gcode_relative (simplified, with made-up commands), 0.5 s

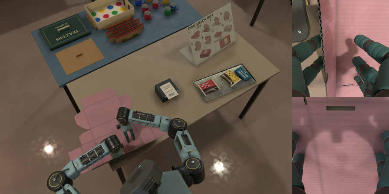R 521 -80 775, 0 0 -100, -100 1 0, 112, tips 19 -66 131, 19 65 131, -19 65 131, -19 -66 131. L 396 39 833, 12 1 -99, 99 0 12, 38, tips 19 27 132, 19 -28 131, -19 -28 131, -19 27 131. Base. Camera -121 79 2224, 47 -22 -85, -46 -89 -2

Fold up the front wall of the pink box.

T1 G91 G1 X-0.2 Y0.4 Z-0.8
T1 M100 (index) 0.0 1.4 -0.7
T1 M100 (middle) 0.0 2.0 0.0
T1 M100 (ring) 0.0 1.4 0.6
T2 G91 G1 X1.4 Y0.0 Z-0.1 A0.0 B0.0 C0.0 S21.9
